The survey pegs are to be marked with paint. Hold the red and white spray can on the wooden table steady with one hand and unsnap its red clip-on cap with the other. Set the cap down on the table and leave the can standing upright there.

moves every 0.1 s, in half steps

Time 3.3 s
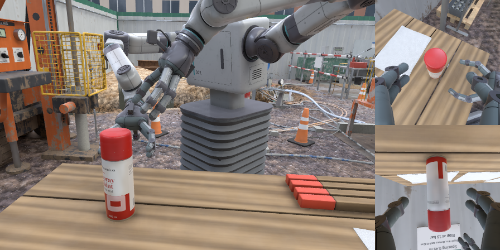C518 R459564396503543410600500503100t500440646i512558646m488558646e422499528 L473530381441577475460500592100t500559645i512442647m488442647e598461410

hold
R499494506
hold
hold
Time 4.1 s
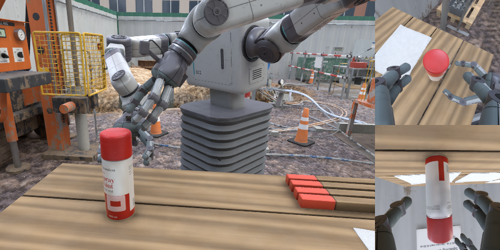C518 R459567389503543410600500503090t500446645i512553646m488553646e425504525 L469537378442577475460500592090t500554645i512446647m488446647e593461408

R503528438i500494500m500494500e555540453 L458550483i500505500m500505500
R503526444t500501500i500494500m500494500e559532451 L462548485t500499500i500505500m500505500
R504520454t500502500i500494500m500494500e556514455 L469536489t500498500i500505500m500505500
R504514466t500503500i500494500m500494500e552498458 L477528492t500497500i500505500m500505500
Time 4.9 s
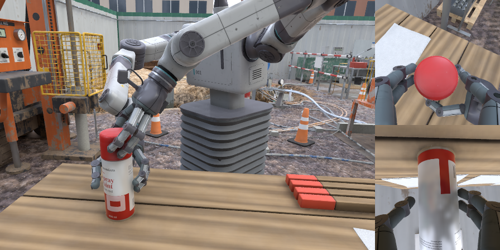C518 R459574373503543410600500503072t500452645i512541646m488541646e442509511 L459549374441576474460500592074t500548645i512457647m488457647e578462405

Rt500504500m500495500e505498495 L500496502i500505500m500505500
Rt500504500i500501500m500495500e505500495 Lt500496500i500505500m500505500
R503498507t500505500m500500501e507498495 Lt500496500i500505500m500501500
Rt500505500m500501500e507498495 Lt500495500i500505500m500499500
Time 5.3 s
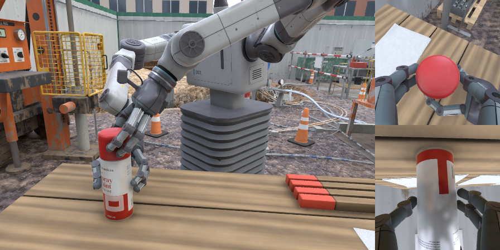C518 R459574373503543410600500503066t500457645i512542646m488538647e442509511 L459549373441576474460500592066t500544645i512462647m488460647e578463405

Rt500505500e505498495 Lt500495500i500501500
Rt500505500e505498497 Lt500495500
R503496507498500500500i500496500m500496500e505498497 Lt500499500m500501500
Rt500518497i500485499m500485498e507498497 Lt500485498i500514498m500513499
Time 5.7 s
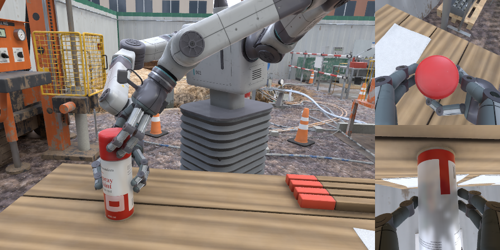C518 R459574373503542409600500503063t500461646i512542646m488539647e442509511 L459549374441576474460500592063t500540645i512461647m488459647e578463405

Rt500533490i500473495m500472494 Lt500470492i500527494m500525495
Rt500541484i500468492m500466490 Lt500459485i500536489m500534491
R503498509 L499494504
Rt500542483i500465491m500464489 L501492504t500458484i500535489m500534491
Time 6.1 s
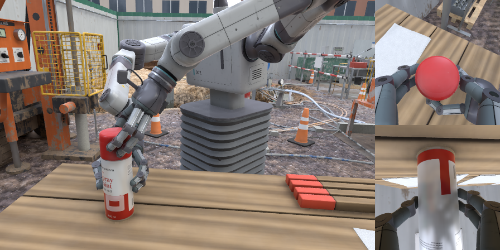C518 R459574373503542409600500503058t500464645i512539646m488537647e442509511 L459549374441577474460500592057t500537645i512465646m488462646e578463405

R503500509 L501486504
R503502507 L499478504
L499468504
L499458504
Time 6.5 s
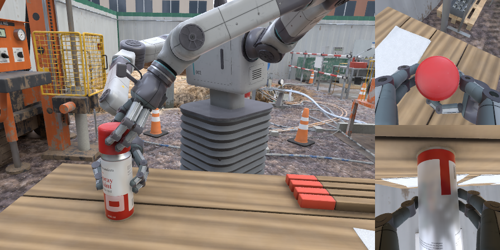C518 R459574373503542409600500503057t500464645i512539646m488537647e442509511 L459545374441576474460501592057t500537645i512465646m488462646e578462405

R505500509 L503464505
R505496509 L502460502
L500462502
L499466504
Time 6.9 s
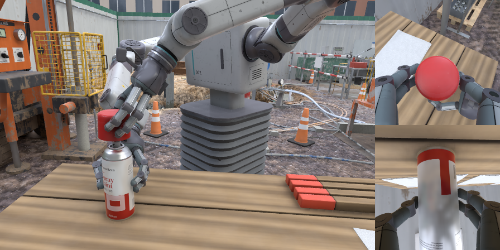C518 R459574374503542409600500503057t500464645i512539646m488537647e442509511 L459538374441576474460500592057t500537645i512465646m488462646e581460406

L501476504
R501496506
hold
L501496504
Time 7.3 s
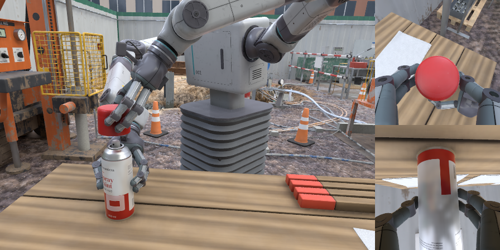C518 R459574373503542409600500503057t500464645i512539646m488537647e442509511 L459536374441576474460500592057t500537645i512465646m488462646e582460406

hold
hold
hold
R507494509 L499496504
hold
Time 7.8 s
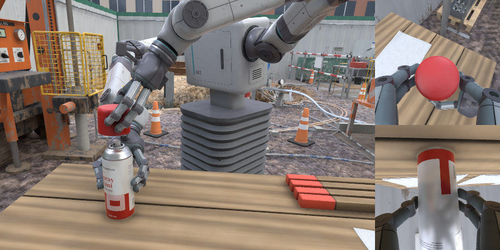C518 R460574374503542409600500503057t500464645i512539646m488537647e441509511 L459536374441576474460500592057t500537645i512465646m488462646e582460407

hold
hold
L523494508
L551496513
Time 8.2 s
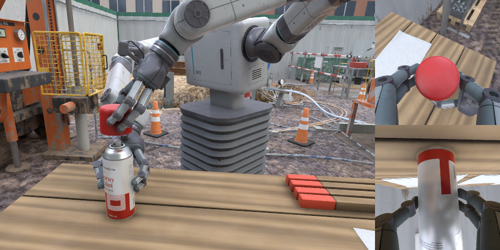C518 R460574374503542409600500503057t500464645i512539646m488537647e441510512 L460536374441576474460501592057t500537645i512465646m488462646e583460407

L584502518
L602512521e602546507
L608532522
L602556521
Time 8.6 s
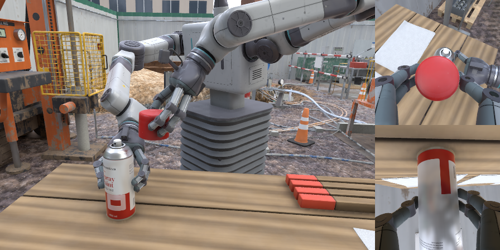C518 R460574374503542409600500503057t500464645i512539646m488537647e441510512 L482541378440576474460500592057t500537645i512465646m488462646e603468409

L580578520
L558596516
L539606511
L527612509
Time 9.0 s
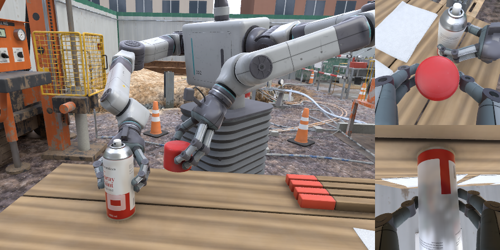C518 R460574374503542409600500503057t500464645i512539646m488537647e441510512 L493561380441576474460500592057t500537645i512465646m488462646e614482410

L517606505
L511600506
R503494507 L505580505
L503562505
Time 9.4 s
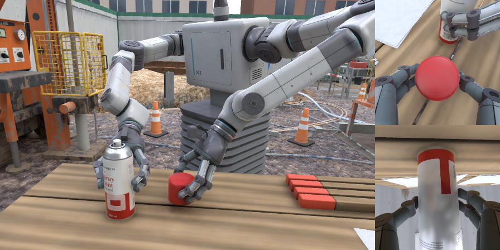C518 R460574374503542409600500503057t500464645i512539646m488537647e441510512 L495581380441576474460500592057t500537645i512465646m488462646e607481406

L501542504
L501526504
L499510504
hold
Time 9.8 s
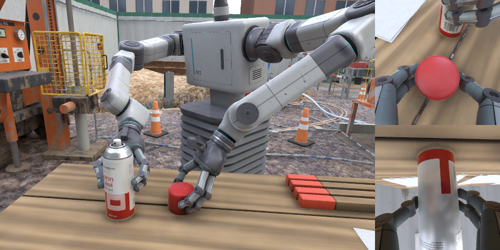C518 R460574374503542409600500503057t500464645i512539646m488537647e441510512 L495586380441576474460500592057t500537645i512465646m488462646e603483405

hold
hold
Rt500532490i500473494m500472493 L504498503t500468490i500527493m500527494
R503494509t500511498i500491499m500490499 L504496503t500489498i500510499m500509499
Rt500499500i500501500m500501500 Lt500501500i500499500m500499500
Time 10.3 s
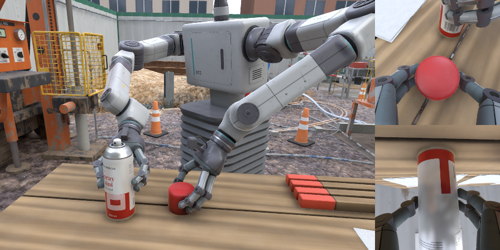C518 R460574374503542409600500503059t500463645i512540647m488538647e441510512 L495586380441576474460500592059t500538645i512464647m488462646e603482405

Rt500499500i500501500m500501500 Lt500501500i500499500
R503494509t500499500i500502500m500502500 L503496505t500501500i500498500m500498500
R504494513t500499500i500502500m500502500 L505492505t500501500i500498500m500498500
R502490527t500494500i500506500m500505500e481502515 L513480508t500505500i500494500m500495500
